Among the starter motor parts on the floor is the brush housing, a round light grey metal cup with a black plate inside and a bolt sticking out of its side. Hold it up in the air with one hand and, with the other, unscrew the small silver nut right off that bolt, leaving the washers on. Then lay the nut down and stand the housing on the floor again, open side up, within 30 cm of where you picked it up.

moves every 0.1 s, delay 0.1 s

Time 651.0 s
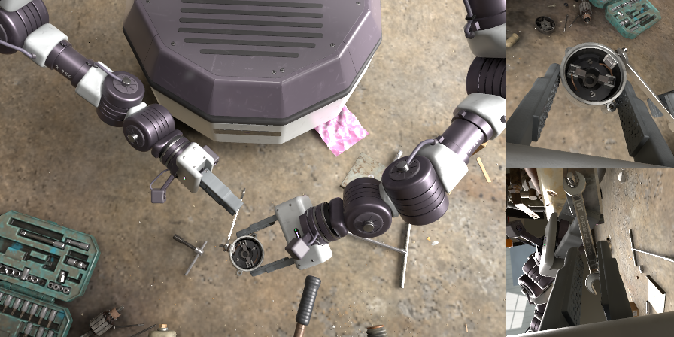C573 R497691287574513434482598499013e396658367 L496695270419554476464489593059e598644329

hold
hold
hold
hold
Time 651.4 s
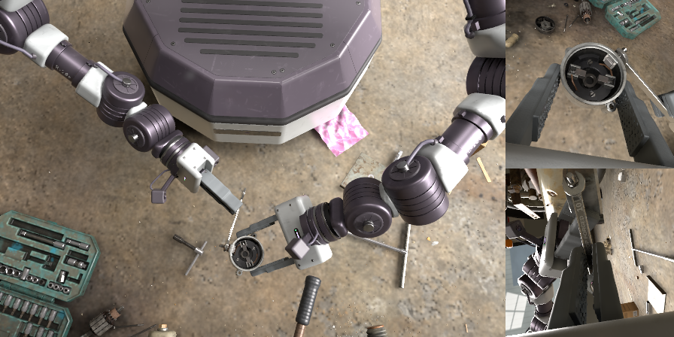C573 R497691287574513434482598499008e396658367 L496695270419554476464489593059e598644329

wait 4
R501499504502500500500
R502499508504500499500
R502499511504500499500
R502500510
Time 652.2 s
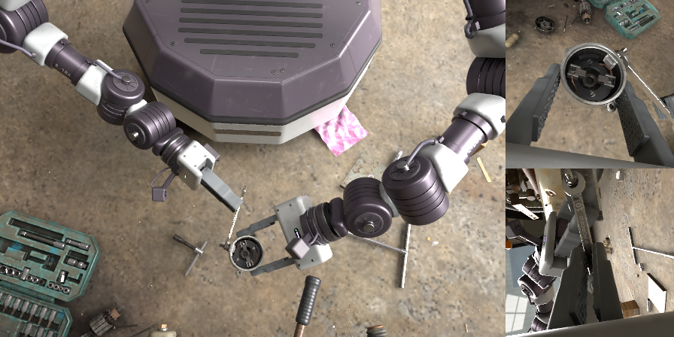C573 R498691288574515434483598502008e396657368 L496695270419554476464489593059e599644330

hold
R501500502
R500500500
hold
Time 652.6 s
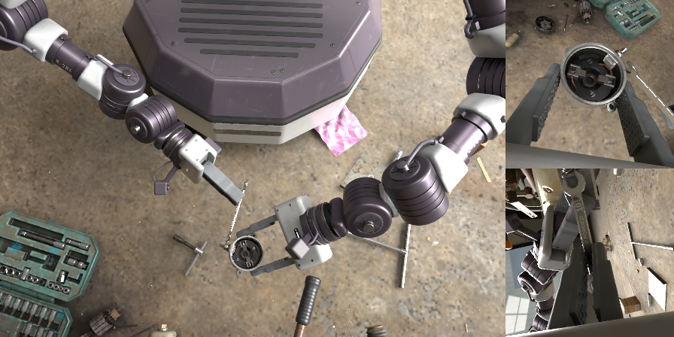C573 R498691291574515434483598504008e395658369 L496695270419554476464489593059e598644329

hold
R500508502503500497500 L500505500499500500500
R500517503507501494500 L499512501499500499500
R500521503511502493500 L499517502499500498500
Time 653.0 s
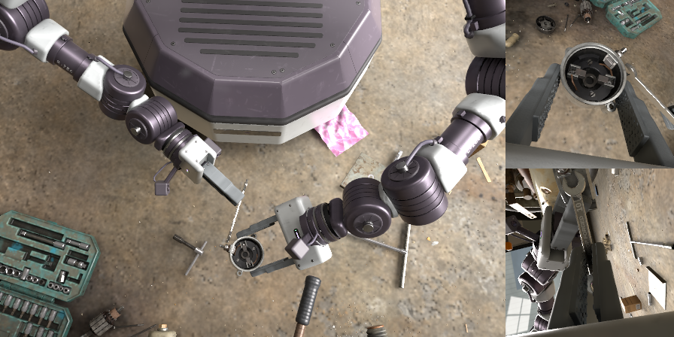C573 R498694291574515435486599507008e396658369 L496697270419554475464489593059e598645330

R499519502513502492500 L499518502499500498500
R498518501515502492500 L499521502499500497500
R499515499516502492500 L499523502499500497500
R499513498516502492500 L499525502499500497500
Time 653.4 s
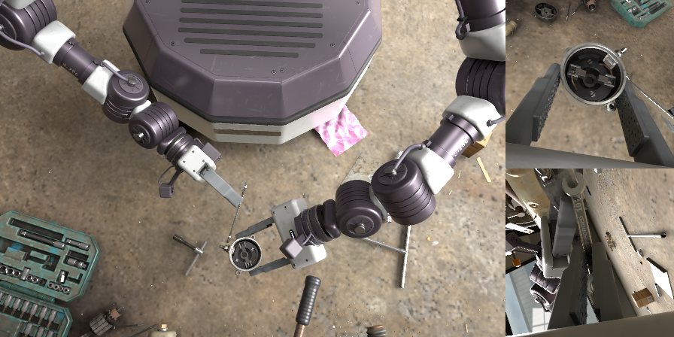C573 R498702292574519436497596526008e398660371 L496705271421556475464492593059e596647330

R498511498516502492500 L499527502499500497500
R497511497517502492500 L499527502498500496500
R497509496517501493500 L499526501498500496500
R497509496516501493500 L499526502499500497500
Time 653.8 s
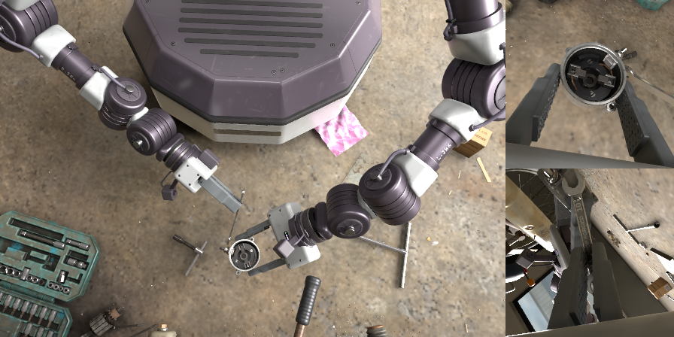C573 R497707291575526439509587548008e399660370 L495716271424560474464495593059e592650331

R496508496516501493500 L499524502499500497500
R496507494517501492500 L499521502
R496506493517500493500 L499518501499500498500
R496506494516500494500 L499516501499500498500
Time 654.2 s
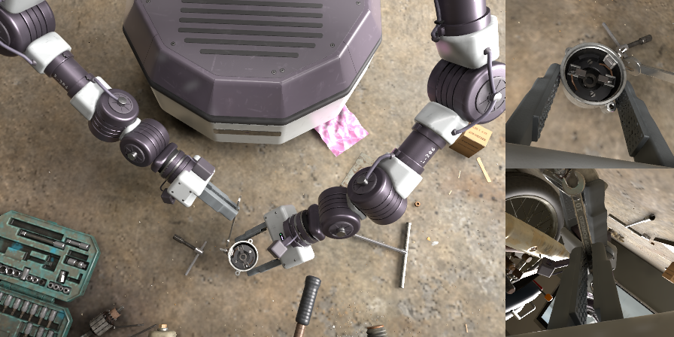C573 R496710288577532445519571568008e398659366 L495727272426562473464497593059e587653331

R496505493514500494500 L500513501499499498500
R497504494512500495500 L500512501499500498500
R498502495510500496500 L500510501
R498502497508500497500 L500506500499500499500
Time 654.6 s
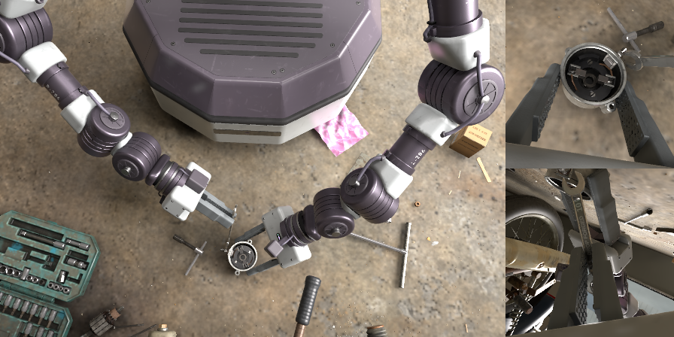C573 R494712286580536452524555580008e398658362 L495733272428564473464500593059e584655332

R498502498505500498500 L500504500
R499501499502500499500
L500500500
hold
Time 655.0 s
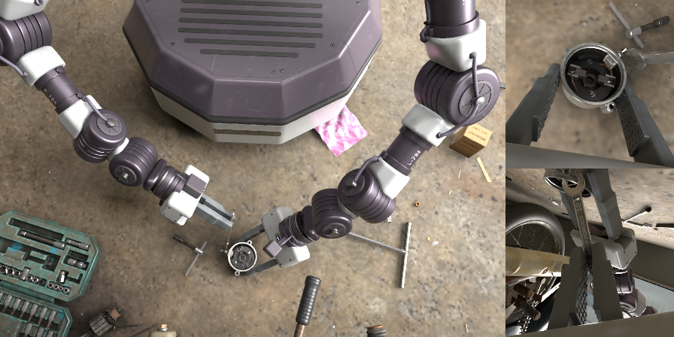C573 R494713285581537454525549583008e399657360 L495734272429564472464500593059e582656332

hold
R499504497
R498507494499501500500
R498506495
R499502498 L500499500500500500500
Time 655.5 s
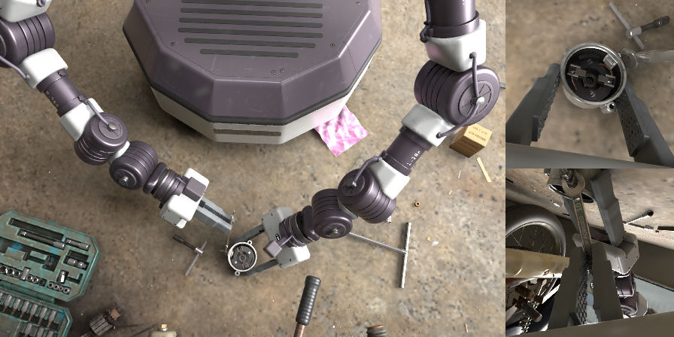C573 R493715284581536453526550583008e400658359 L495734272429564472464500593059e582656332

hold
hold
R500501499
R499502498
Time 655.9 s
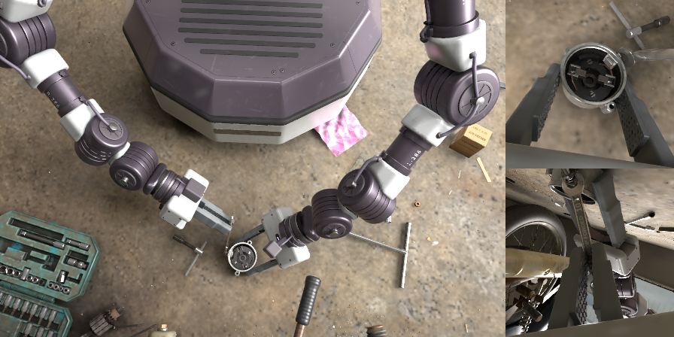C573 R493715283581536453526550582008e400658359 L495734272429564472464500593059e582656332

R499503498
R499504497 L500499501
R500500501500500500500 L500499500
hold
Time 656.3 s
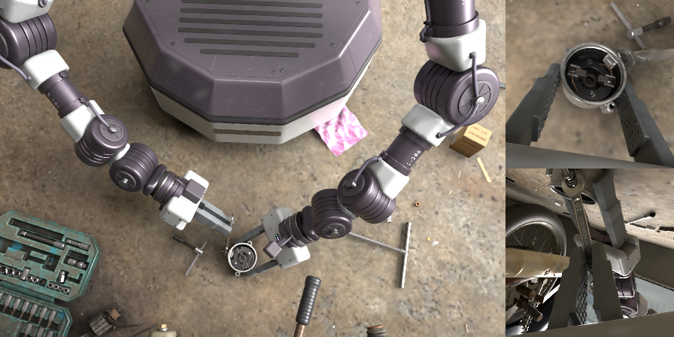C573 R493715283581535453526550583008e400658359 L495734272429565472463500593059e582656332

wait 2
R500500500
hold
R500501500501500501500
R500502500
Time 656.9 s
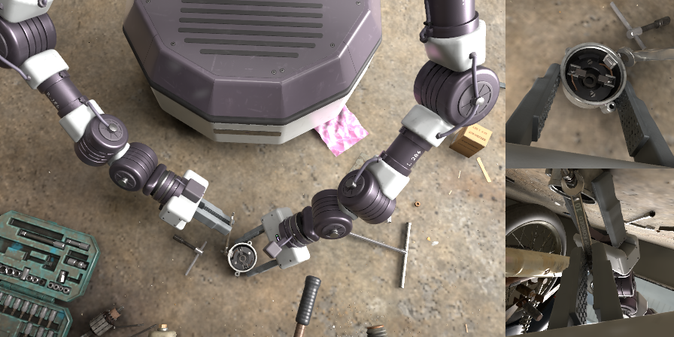C573 R493715283581535453526550582008e400658359 L495734272429564472464500593059e582656331

R499503499
R499503498
R500500500500500500500
R500500501
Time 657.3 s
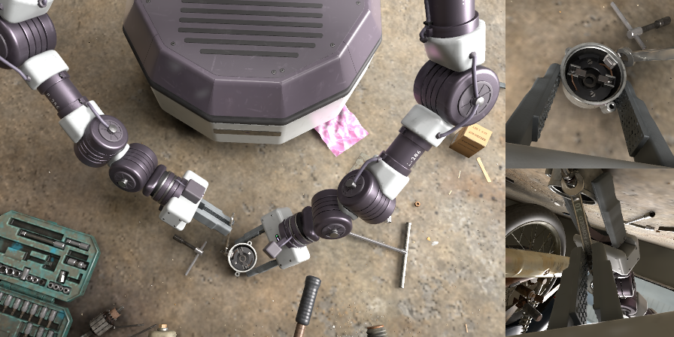C573 R493715283581535454525550583008e400658359 L495734272429565472464500593059e582656331

hold
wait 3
R500500500501501501500
R499502500
R499503499
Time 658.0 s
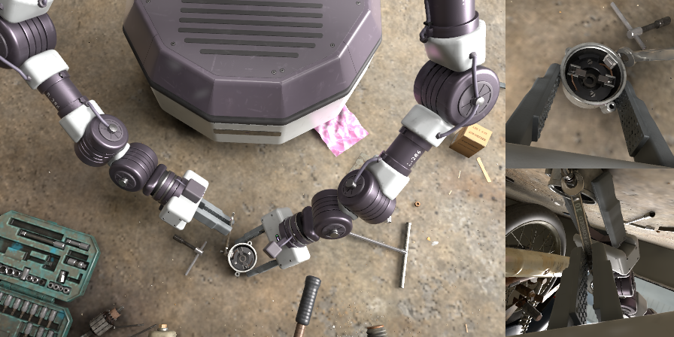C573 R493715283581536453526550582008e400658359 L495734272429564472464500593059e582656332

R499504498
R500499500500500500500
R500500501
hold
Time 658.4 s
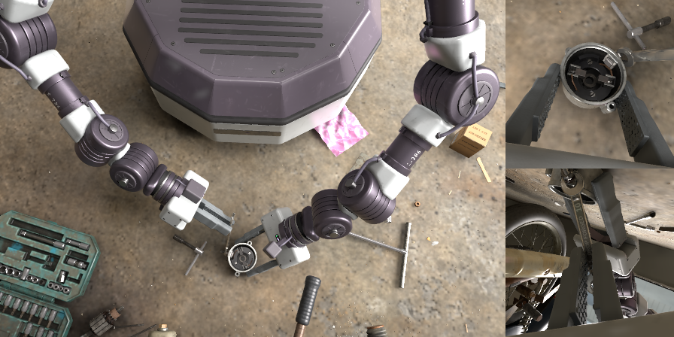C573 R493715283581535453526550582008e400658359 L495734272429565472464500593059e582656331

R500500500
hold
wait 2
R499500500501500501500
hold
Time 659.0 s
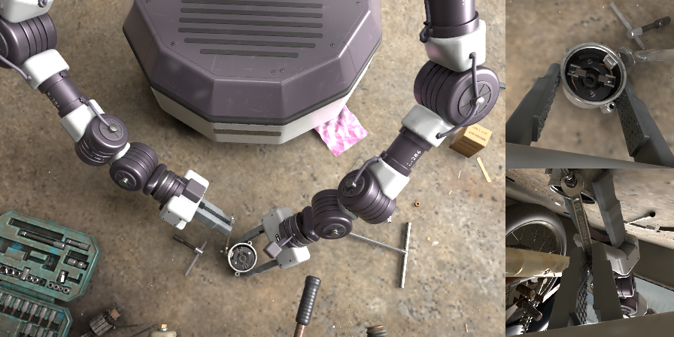C573 R493715283581535453526551582008e400658359 L495734272429564472464500593059e582656331

hold
hold
R500500499
R500501498
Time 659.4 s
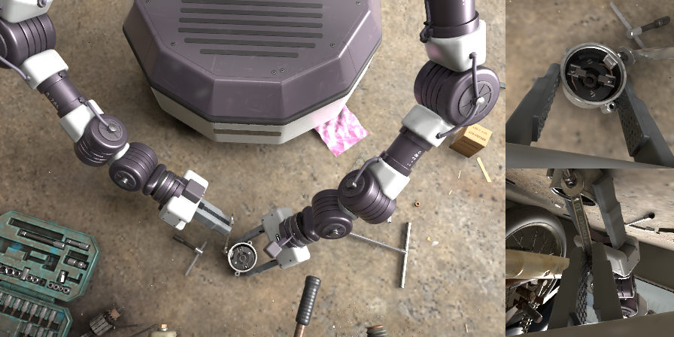C573 R493716283581536453525550583008e400658359 L495734272429564472464500593059e582656332

R500502498
R499502498
R499502498
R499502498
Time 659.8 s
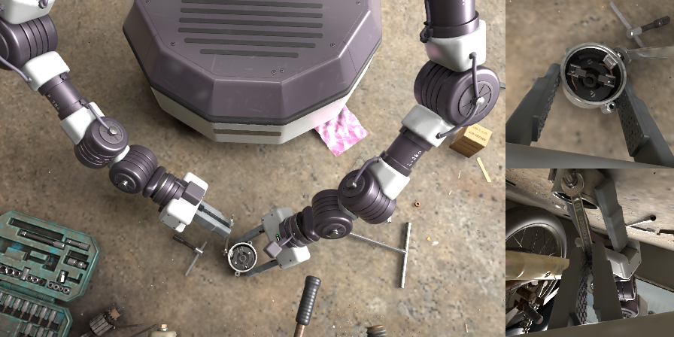C573 R493717282581536453525550583008e401658359 L495734272429564472464500593059e582656331

R499502498
R499502498
R499502498
R500499501
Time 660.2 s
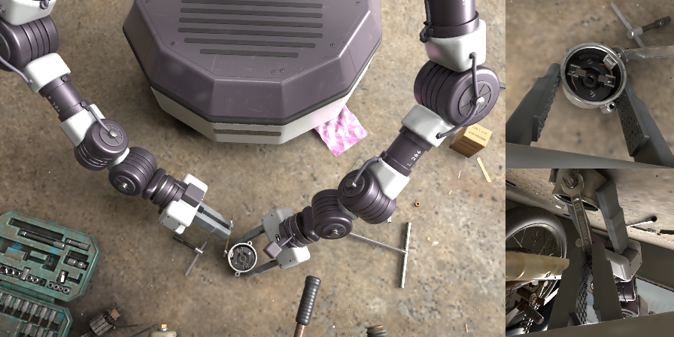C573 R493717282581536454525550583008e401658358 L495734272429565472464500593059e582656331

hold
hold
R500500500
hold
hold
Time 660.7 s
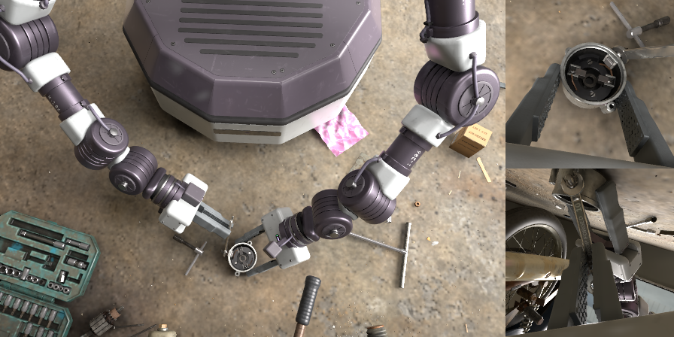C573 R493717282581536453525550583008e401658358 L495734272429564472464500593059e582656331

L500499500500500500510
hold
hold
hold
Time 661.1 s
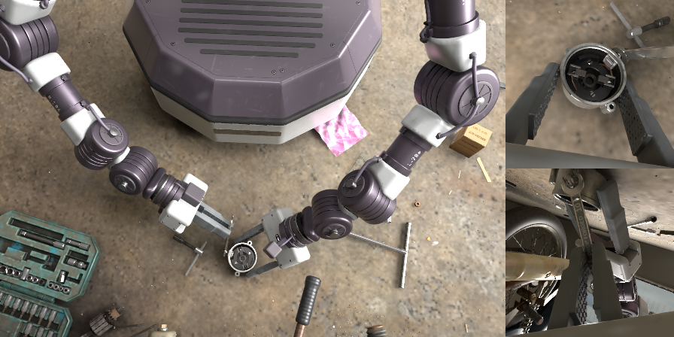C573 R493717282581536453525550583008e401658358 L495734272429564472464500593068e582656331

hold
hold
L503493501
L506485502
L508479503
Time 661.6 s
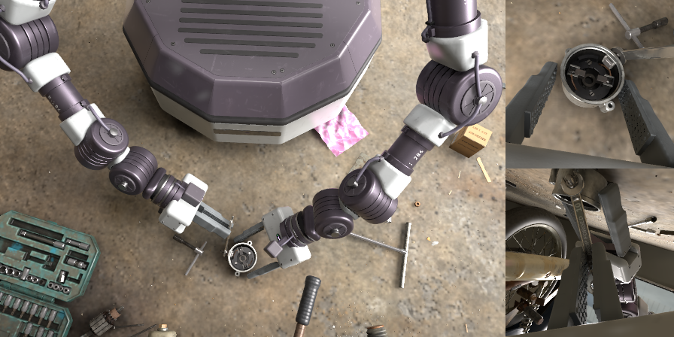C573 R493717282581536453525550583008e401658358 L495733272429564472464500593069e583655332

L507476503
L506475502
L503476501
L501485501
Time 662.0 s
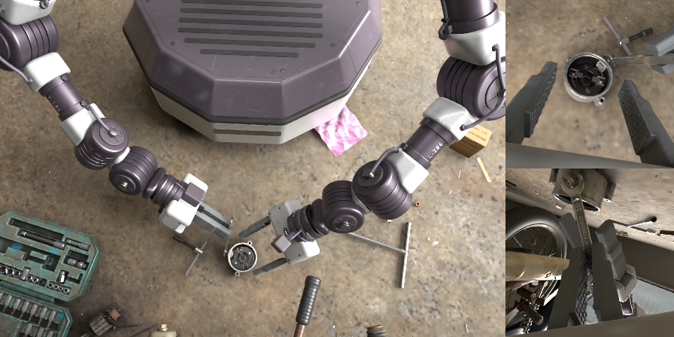C573 R493717282581536453525550583008e401658358 L498723273429565472464500593069e590652332

hold
L500499500
L500499500
hold
L500500499501499498460
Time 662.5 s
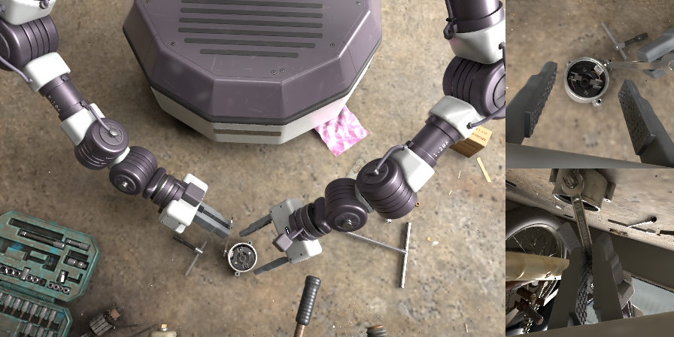C573 R493717282581536453525550583008e401658358 L498721273429564472464500593069e592651332

L499501497503496495460
L498502495506493492460
L498503494508492489460
L498503492508491487460
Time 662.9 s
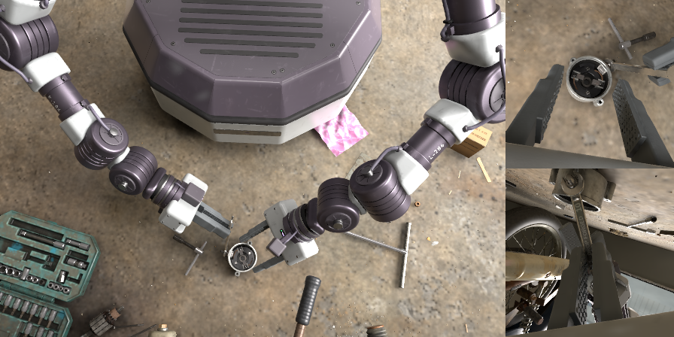C573 R493717282581536453525550583008e401658358 L498722272436572472458498591050e590650330

L498503492509490486460
L499503492509490486463
L499502492509490486500
L499502494510490486500
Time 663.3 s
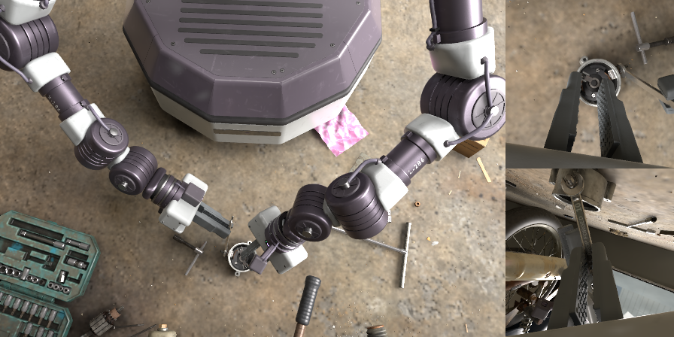C573 R493717282581536453525550583008e401658358 L497723269455586474445496583014e581648322

L499502494510490486500
L499502494509490486500
L499503494509490486500
L499505495508491487500
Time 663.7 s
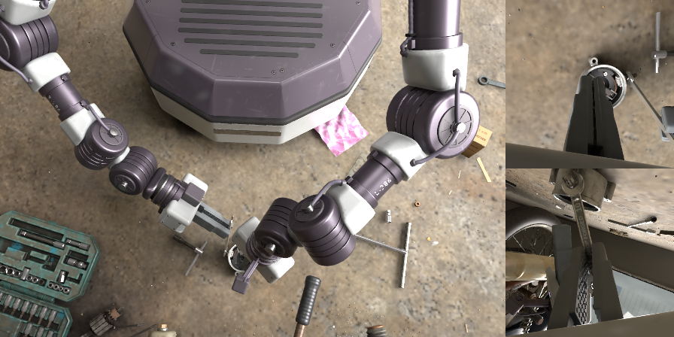C573 R493717282581536453525550583008e401658358 L497725266476595482433497574000e566644313

L499508496507492489500
L500512498505495493500
L500514499502498497500
L500512500
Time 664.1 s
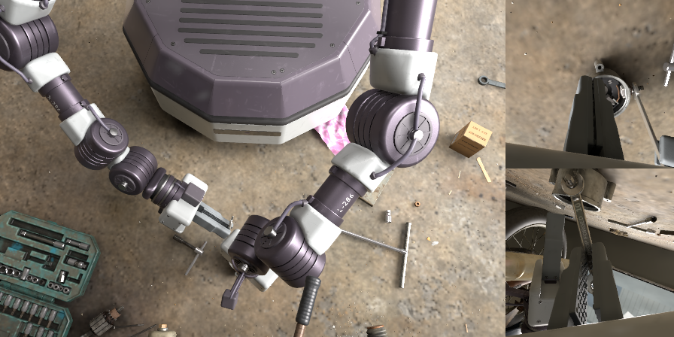C573 R493717282581536453525550583008e401658358 L496729264490599489426500567000e549639308

L500505500
hold
hold
hold
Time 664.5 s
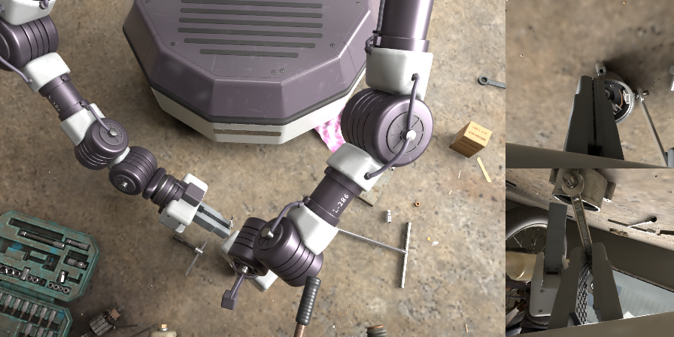C573 R493717282581536453526550583008e401658358 L497731264490599489426500567000e547640309

L500500501
L500502501
L500503500
L500504500
L500504500
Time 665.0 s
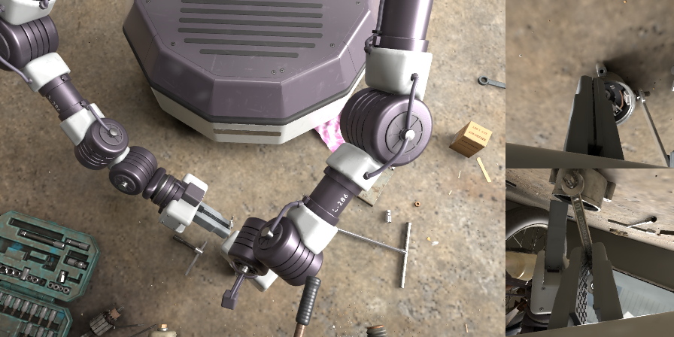C573 R493717282581536453525550583008e401658358 L497732264490599489426500567000e547640309

L500499500
hold
hold
hold
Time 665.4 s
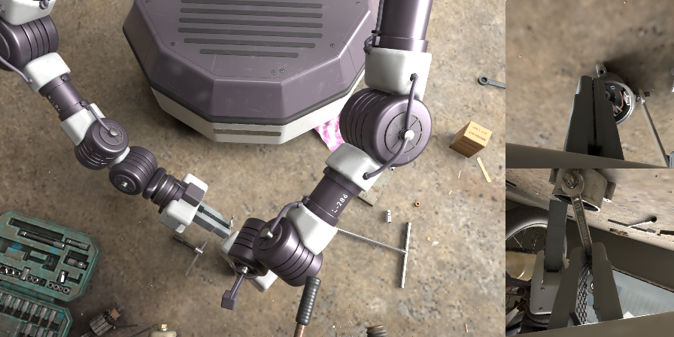C573 R493717282581536453526550583008e401658358 L496732264491599489426500567000e547640309

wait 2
L500503501
L500506501
L500509501
L500511501
L500512501
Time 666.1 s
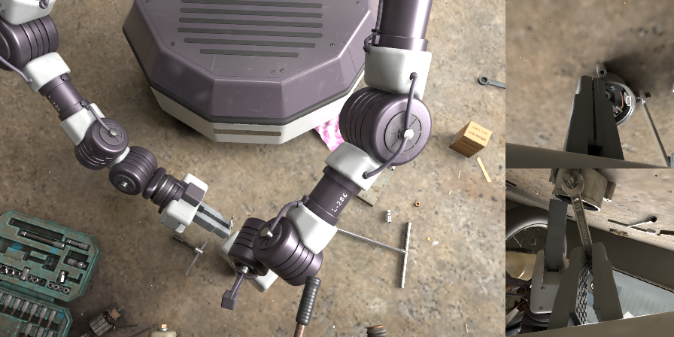C573 R493717282581536453525550583008e401658358 L497732264491599489426500567000e547640309

hold
hold
R500502502497500501500
R501503504493500502500
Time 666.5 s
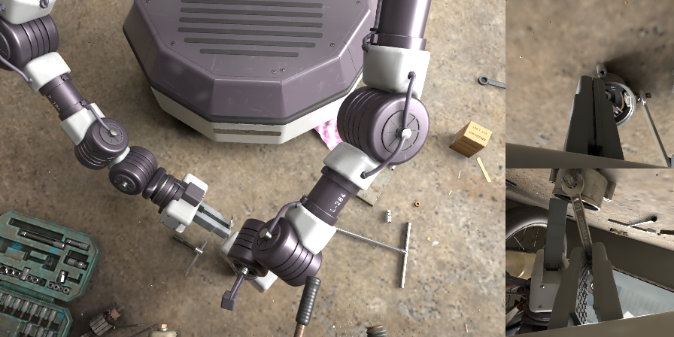C573 R493717282581536453526551582008e401658358 L497732264491599489426501567000e546640309

R501503505491500503500
R501503504491500504500
R502504505491500504500
R502505506489500504500
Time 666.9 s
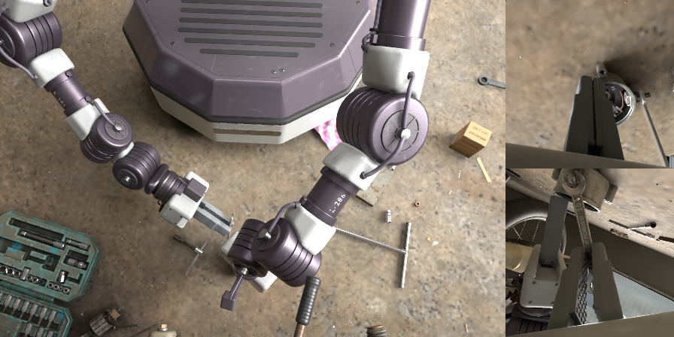C573 R493718283580533449524560576008e402660361 L497732264491599490426500567000e546640309

R503506508489499504500
R503508509489499505500
R503510510489499505500
R503510509490499505500
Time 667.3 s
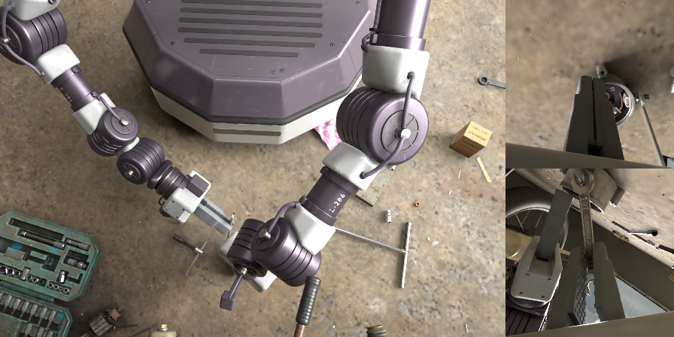C573 R493718284578528444523571567010e403662364 L496732264491599489426500567000e546640309

R501504504491500504500
R501503503493500503500
hold
hold
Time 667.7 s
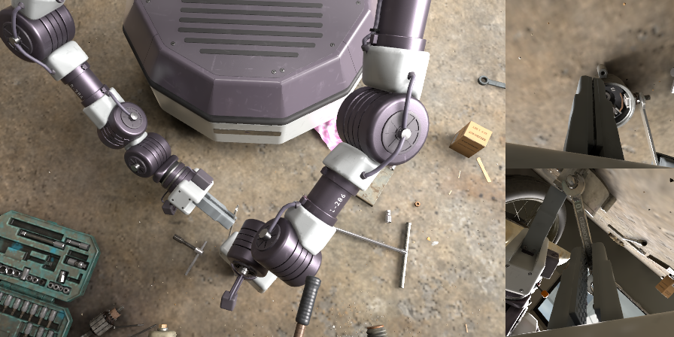C573 R494721286577525441518580557008e406664366 L496732264491599489426500567000e546640309

R500500500500499500500
hold
R500500500500500500500
hold
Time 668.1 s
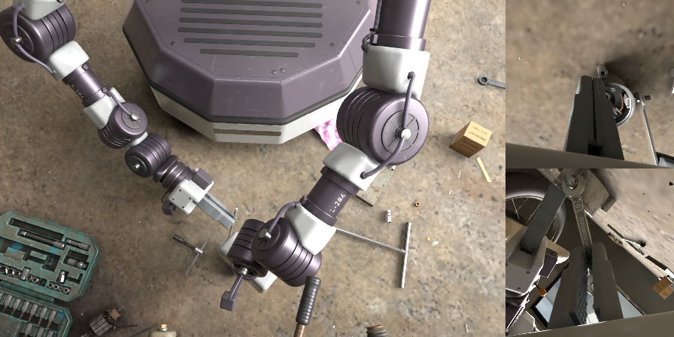C573 R494721286577524441517581556008e406664366 L496732264491599489426500567000e546640309

R500499501501500500500
R501496503504500499500
R502494507505500498500
R503493511
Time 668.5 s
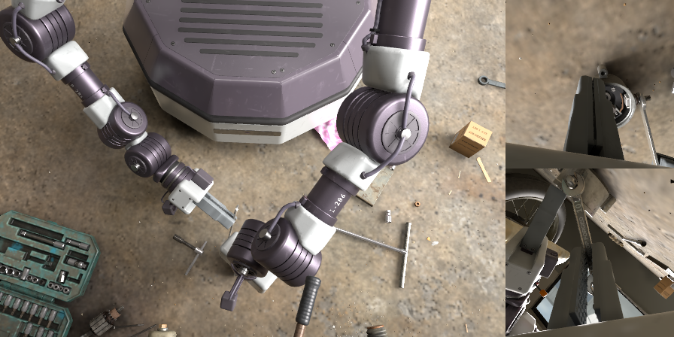C573 R494721286577525441518580558008e405663366 L496732264491599489426500567000e546640309

R502495510
hold
R501499501
hold
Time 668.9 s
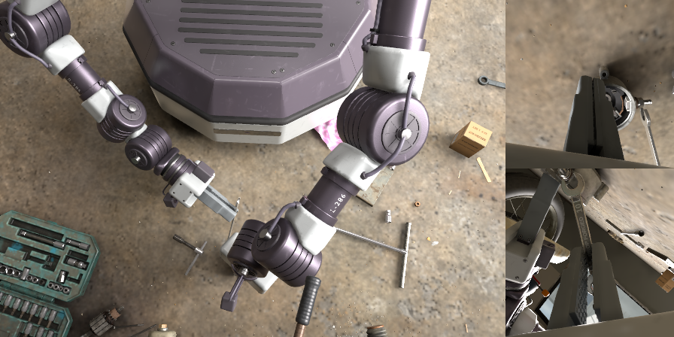C573 R495719290577526442519578560008e403663368 L496732263491599489426501567000e546640309

hold
hold
hold
R500501500
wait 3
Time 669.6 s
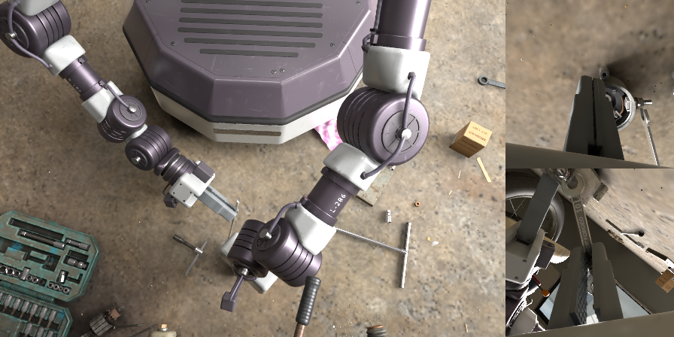C573 R495719290577526442519578560008e404663368 L496732263491599489426501567000e546640309

R498497502 L501506504
R495495504 L501500505
R492492506 L501492505499501501500
R491489508 L501483505498503503500
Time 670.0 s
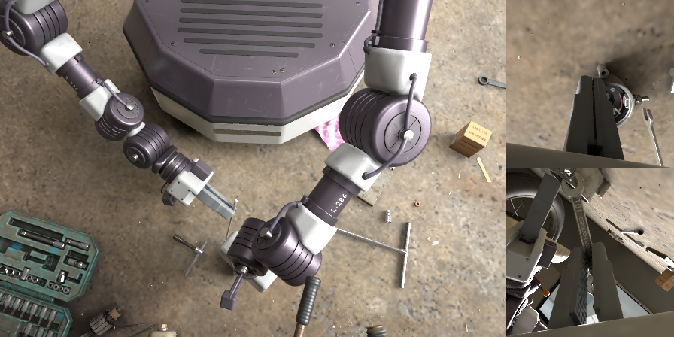C573 R494718291577526442519578560008e402662369 L496732265490599489426500567000e547640309

R489488509 L498479506496504506500
R489489509 L498482507496504506500
R493493506 L499489505
hold
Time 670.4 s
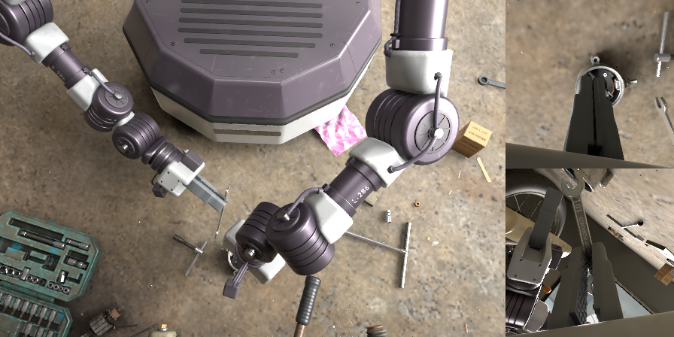C573 R489713294577526442519578560008e397659372 L496724267483597484429499571000e557641310

hold
hold
hold
R497502497499498505500 L500499501499501502540
R493504494499496509500 L500499501498502503540
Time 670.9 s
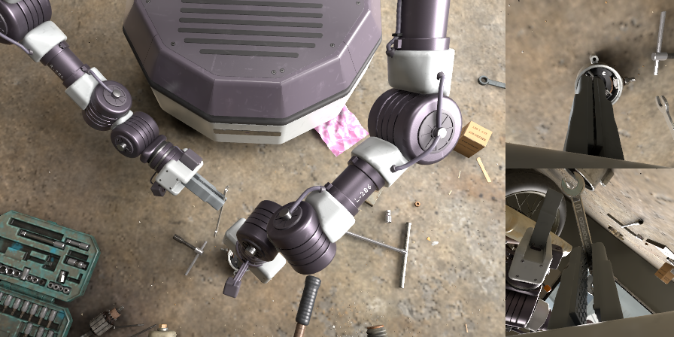C573 R489713294577526442518578560008e396659373 L496724267483597485430499571000e558641310

R489505492498494513500 L501500502497503504540
R488507492498493515500 L500500502497503505540
R488507490498493516500 L501501502497504505540
R487508490498493517500 L501500501496504506540
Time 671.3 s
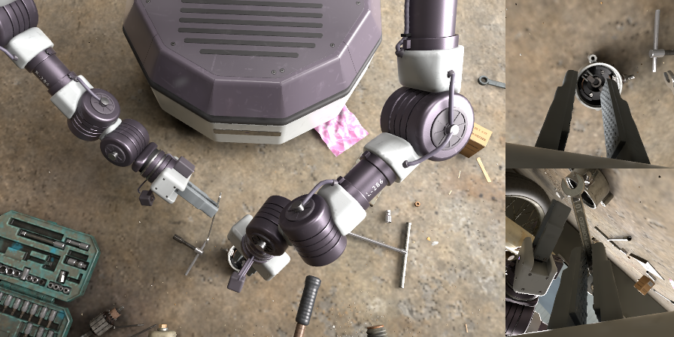C573 R485716291576539448498581558008e393655367 L496724268476595482433497574031e563643312

R486508490498493517500 L501500502496504506540
R485508489497492518500 L501499502496504506535
R485507489497492518500 L500499502496505506500
R485507490498493517500 L502500503495505507500
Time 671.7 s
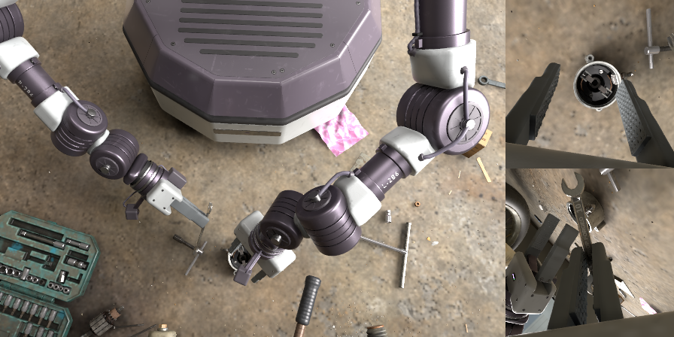C573 R479719286570555454472580553008e390650359 L496724268468592478438497578067e570645315

R485507489498493517500 L501500503495505507500
R485507489498492517500 L501500503495505507500
R485506489497492517500 L501499502496504507500
R485506489497493517500 L501499502496504507500
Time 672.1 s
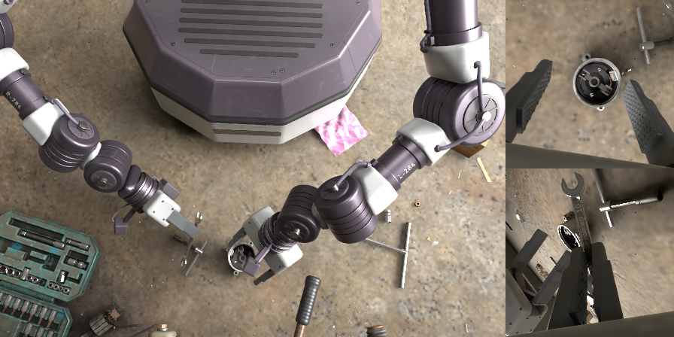C573 R473722282559569459448572546008e389645351 L497724269457587475444496583080e578647319

R484507489497493517500 L501499502496505507500
R483506488498493518500 L502499503495505507500
R483506488498493518500 L501499503495505507500
R485505488497493517500 L501499503495504506500
